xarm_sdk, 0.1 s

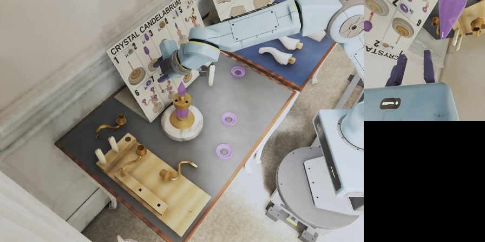R 766 -44 241, 60 -16 -79, -28 88 -39, 38. Camera 708 526 878, 0 -55 -84, -100 1 -1
arm.set_servo_cartesian([766.4, -44.0, 241.3, -153.5, 28.4, -149.0])
arm.set_gripper_position(445)

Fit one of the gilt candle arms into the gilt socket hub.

arm.set_servo_cartesian([779.4, -42.0, 235.3, -140.8, 18.7, -130.6])
